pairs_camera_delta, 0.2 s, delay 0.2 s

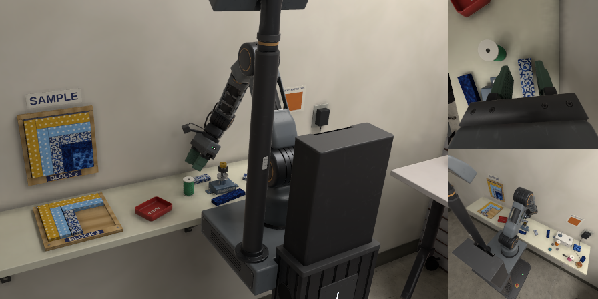R -107 49 1627, -53 84 8, -54 -42 73, 41. Base. Camera 1697, 4 -90 -42

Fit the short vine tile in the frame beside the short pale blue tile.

position x=+4 y=+22 z=+16 rotation rx=-2.4 ry=+1.8 rz=-1.0 | base forward=+0 left=+0 turn_left=+0.0
